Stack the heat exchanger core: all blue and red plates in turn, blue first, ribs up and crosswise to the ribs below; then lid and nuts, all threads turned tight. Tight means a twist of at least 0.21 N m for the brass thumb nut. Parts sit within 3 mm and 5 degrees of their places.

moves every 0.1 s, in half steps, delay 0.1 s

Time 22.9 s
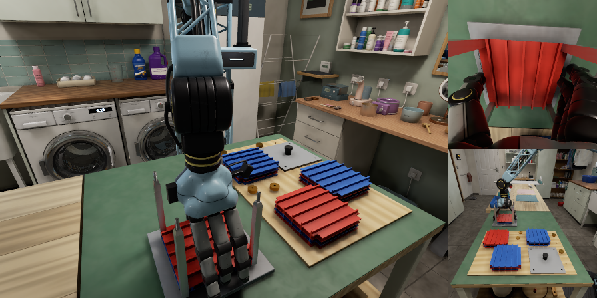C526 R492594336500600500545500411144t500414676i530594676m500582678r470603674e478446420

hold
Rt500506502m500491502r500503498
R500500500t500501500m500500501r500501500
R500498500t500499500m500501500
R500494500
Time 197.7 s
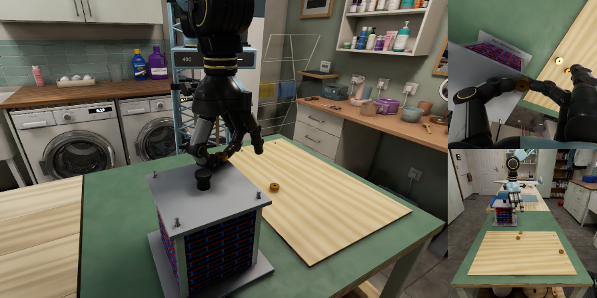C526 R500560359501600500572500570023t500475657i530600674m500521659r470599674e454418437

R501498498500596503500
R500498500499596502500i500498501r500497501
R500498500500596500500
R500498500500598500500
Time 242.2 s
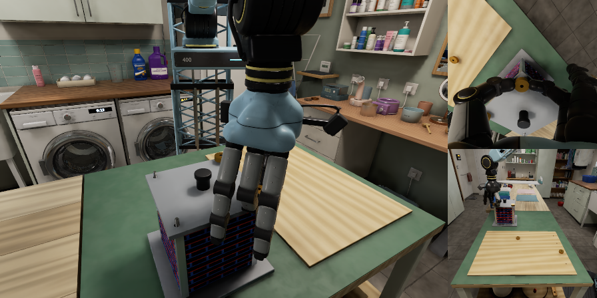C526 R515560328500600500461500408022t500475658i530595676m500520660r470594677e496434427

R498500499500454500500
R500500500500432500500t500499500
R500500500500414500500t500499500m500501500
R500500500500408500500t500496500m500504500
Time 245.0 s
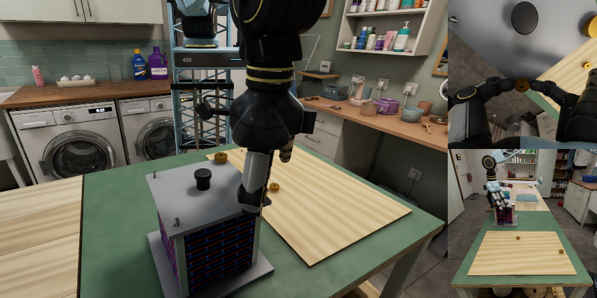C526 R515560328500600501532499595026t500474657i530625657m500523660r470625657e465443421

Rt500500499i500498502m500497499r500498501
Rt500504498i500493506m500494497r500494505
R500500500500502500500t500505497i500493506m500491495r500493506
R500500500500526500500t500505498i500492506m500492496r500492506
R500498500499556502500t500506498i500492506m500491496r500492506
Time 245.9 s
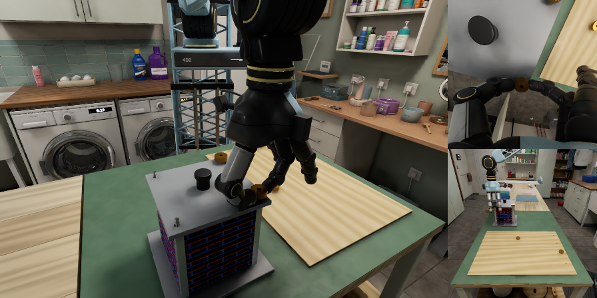C526 R515560328500600500576500566022t500475657i530610668m500520660r470610668e470440422

R500500500500588500500i500492505r500492505
R500500500500590500500i500492504r500492504
R500498500502590501500
R498498499502592501500
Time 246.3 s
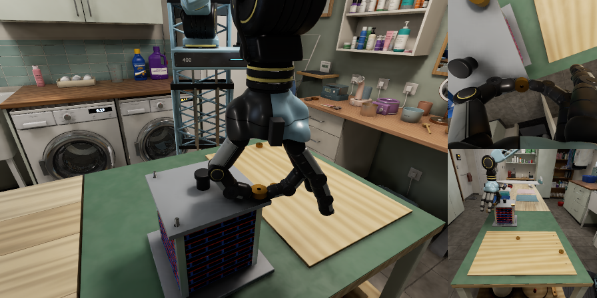C526 R515560328500600500600500504022t500475657i530600674m500520660r470600674e475438423

R498500499499592502500i500496501r500497501
R498498499499592502500
R500500500500592500500
R500500500500590500500
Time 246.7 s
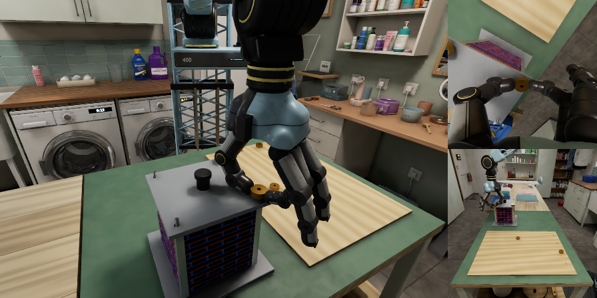C526 R515560328500600500573500432022t500475657i530594676m500520660r470595676e483435424

R497498500500590500500
R497498500502592501500
R497498500502592501500
R499500502500592500500
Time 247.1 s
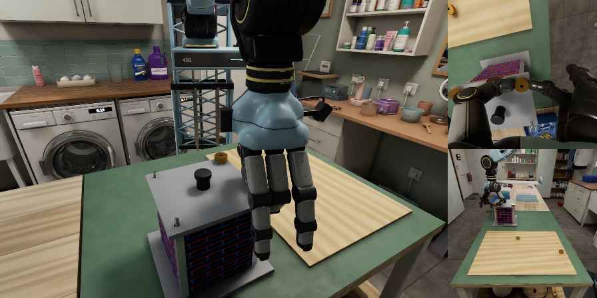C526 R515560328500600500512500401022t500475657i530594676m500520660r470595676e490434426

R499498502499588502500
R499498502500560500500
R500500500500524500500
hold
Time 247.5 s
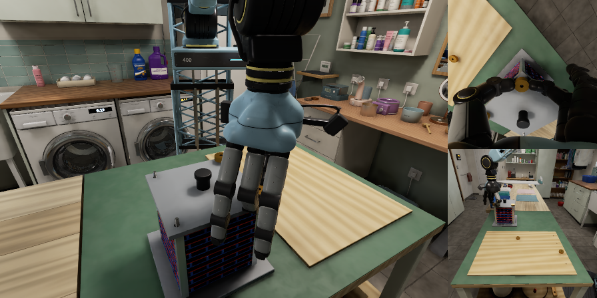C526 R515560328500600500462500408022t500475657i530594676m500520660r470595676e496434427

hold
R499498502500494500500t500503499m500494498
R499498502500486500500t500501500m500499500
R500500500500472500500t500499500m500501500e482502497
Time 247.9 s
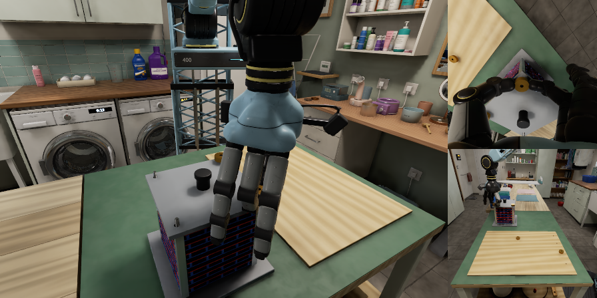C526 R515560328500600500463500407022t500475658i530594676m500520660r470595676e496434427

R500500500500454500500
R500500500500432500500t500499499m500500499
R500500500501414498500t500499500m500501500
R500500500501408498500t500496500i500504498m500505500r500504498
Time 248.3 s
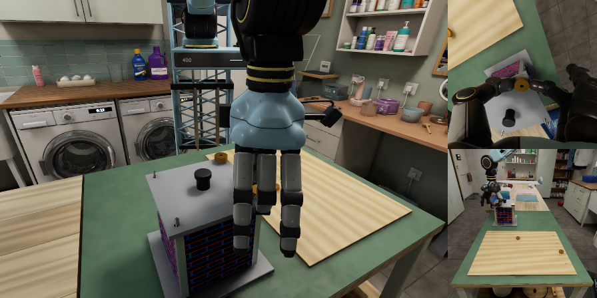C526 R515560328500600500503500400026t500473658i530594676m500522660r470595676e492434426

R500500500500408500500t500495500m500505500
R502498501500408500500t500496500m500505500
R502498501500406500500t500499500i500512494m500502500r500512493
R500500500501406498500t500501500i500515492r500519489
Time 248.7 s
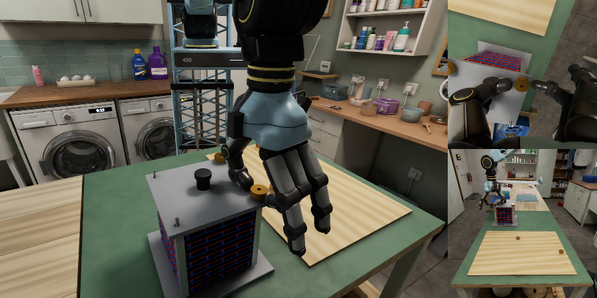C526 R515560328500600500567500426035t500469657i530598674m500527660r470599674e485435425

R499502502501408498500i500519488m500499500r500519488
R499500502500410500500i500513491r500514490
R500500503498412499500i500511492r500508493
R502500501498412499500i500507495r500505496
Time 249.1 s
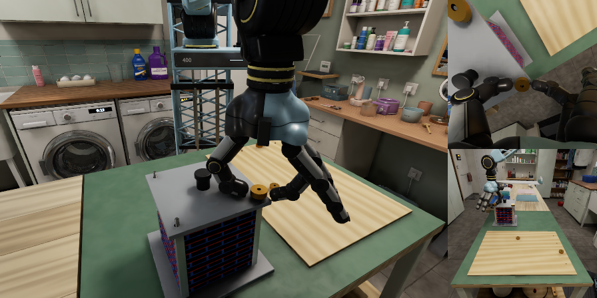C526 R515560328500600500599500487033t500470657i530618662m500527660r470620661e478437424

R500500500500412500500i500505496r500503497
R500500500500412500500
R500500500501410498500
R499500502501410498500i500501499
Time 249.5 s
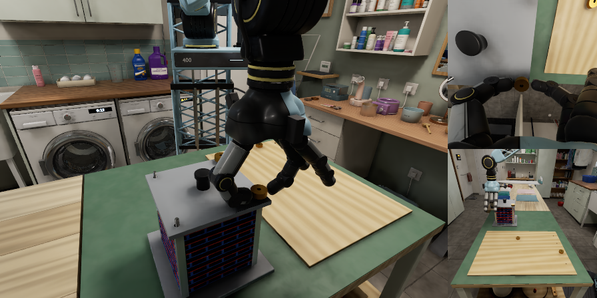C526 R515560328500600500585500552033t500470658i530624658m500527660r470624657e472439423

R499500502500412500500r500501500
R500500500500414500500e471518496
R502500501500442500500
R498500499500478500500
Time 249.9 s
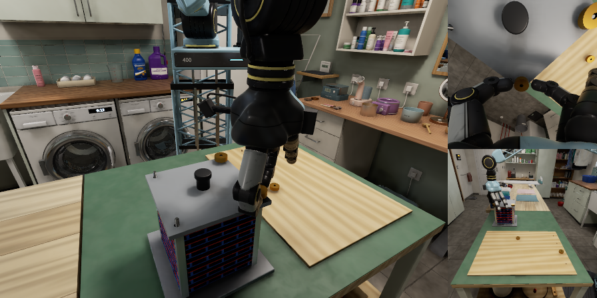C526 R515560329500600500536500593033t500470658i530625657m500527660r470625656e466443422

hold
hold
Rt500501500m500499500
Rt500504500m500495500
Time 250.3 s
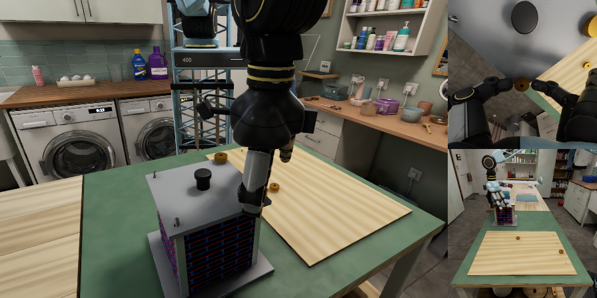C526 R515560328500600500532500595033t500470658i530625657m500527660r470625657e465443421

Rt500505500m500495500
Rm500495500
Rt500503500m500495500
Rt500499500m500499499
Rt500501499i500497502m500496498r500498501
Rt500503498i500493506m500492496r500494505
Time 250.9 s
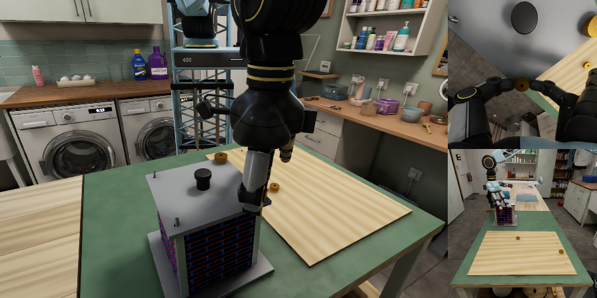C526 R515560328500600500533500595024t500474658i530624657m500522660r470625657e465443421

R500500500500502500500t500505497i500493506m500491495r500493506
R500500500500524500500t500504498i500492506r500492506
R500500500500554500500t500506498i500492506m500490496r500492506
R500498500500576500500i500492506r500492506
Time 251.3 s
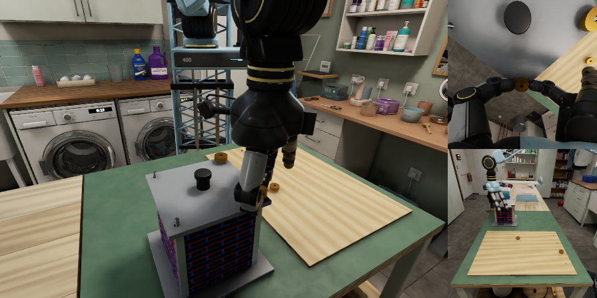C526 R515560328500600500545500590022t500475657i530615664m500520659r470616664e466443422

R500498500500586500500i500492505r500492505
R500500500500588500500t500505498i500492505r500492505
R500500500500588500500i500492505r500492505
R500500500500588500500i500492505r500492505
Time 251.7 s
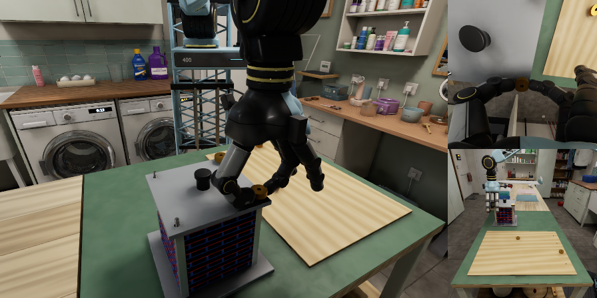C526 R515560328500600500589500545021t500475657i530606671m500520660r470606670e471440423

R500500500500590500500i500493504r500492504
R500500500502590501500
R500500500502590501500e525494504
R500500500500592500500i500498500r500497501
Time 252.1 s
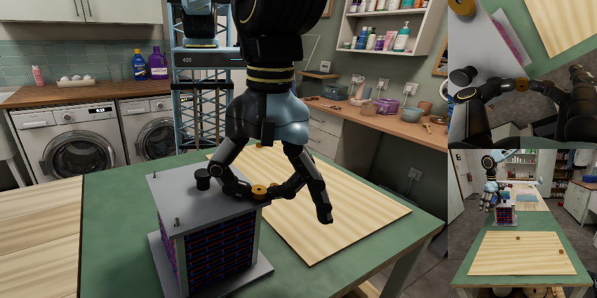C526 R515560328500600500598500478021t500475657i530598675m500520660r470597675e478437424

R499498502499592502500
R500500500500592503500i500498501
R500500500500592500500
R499500502500590500500
